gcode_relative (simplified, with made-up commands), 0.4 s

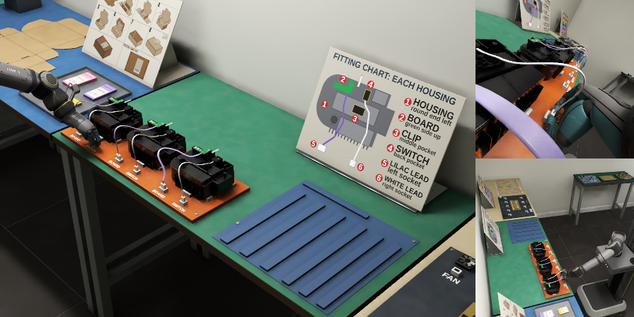R 573 93 21, 28 -3 -96, 4 -100 4, 1, tips 16 28 90, 15 47 92, 6 38 53. Base. Camera -292 -1432 1079, 57 61 -55, 73 -69 -1

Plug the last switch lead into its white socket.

G91 G1 X0.6 Y-0.4 Z3.5 A0.0 B0.0 C0.0 S5.5
M100 (thumb) -0.4 -16.5 6.7
M100 (index) -3.0 14.9 8.1
